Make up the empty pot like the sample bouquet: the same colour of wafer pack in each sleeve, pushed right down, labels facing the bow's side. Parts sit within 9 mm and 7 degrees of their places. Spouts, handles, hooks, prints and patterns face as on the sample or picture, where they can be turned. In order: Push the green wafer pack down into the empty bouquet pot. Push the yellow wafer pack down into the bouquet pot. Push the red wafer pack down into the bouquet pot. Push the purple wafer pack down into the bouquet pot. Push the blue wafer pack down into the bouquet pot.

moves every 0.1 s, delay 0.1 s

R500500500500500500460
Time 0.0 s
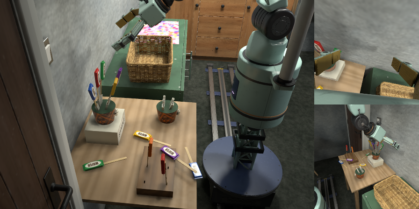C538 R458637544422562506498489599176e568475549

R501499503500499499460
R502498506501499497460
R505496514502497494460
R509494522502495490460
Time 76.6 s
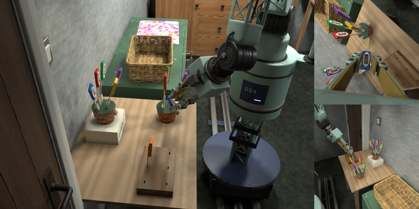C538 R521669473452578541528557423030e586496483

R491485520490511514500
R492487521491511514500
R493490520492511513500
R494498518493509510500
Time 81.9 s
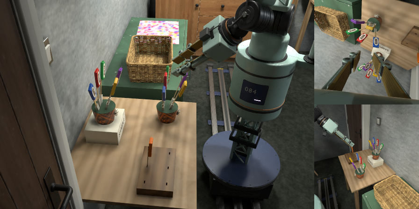C538 R523641490439570537491541409048e601478508

hold
hold
hold
hold
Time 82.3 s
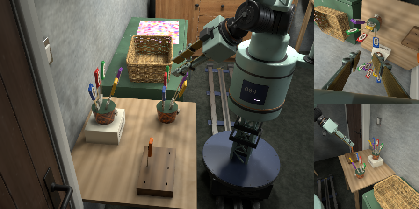C538 R523641490439570537491541409048e601478508

done
